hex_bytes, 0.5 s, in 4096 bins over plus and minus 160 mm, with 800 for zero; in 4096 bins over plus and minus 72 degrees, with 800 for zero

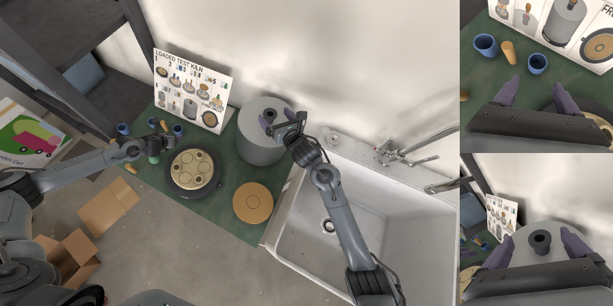R 164 574 408, -31 32 90, 95 0 33, 94. L -276 779 432, 9 78 62, 99 0 -14, 68. Base. Head 20 66. Camera 860, 0 91 41, 100 0 0

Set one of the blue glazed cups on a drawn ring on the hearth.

80080080080080080000094B7F48B77F980E80C46D800800800800800
